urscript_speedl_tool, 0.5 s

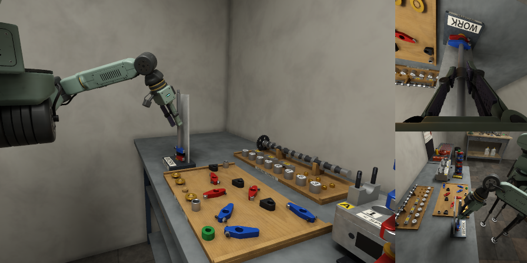R -86 133 839, 39 87 29, -60 0 80, 22. Base. Camera 327, 0 21 98, 100 0 0

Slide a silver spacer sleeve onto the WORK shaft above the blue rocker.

speedl(in_tool([0.072, 0.000, 0.131, 0.00, -0.01, 0.00]), a=5)
rq_move(221)
set_base([0.000, 0.000, 0.000])
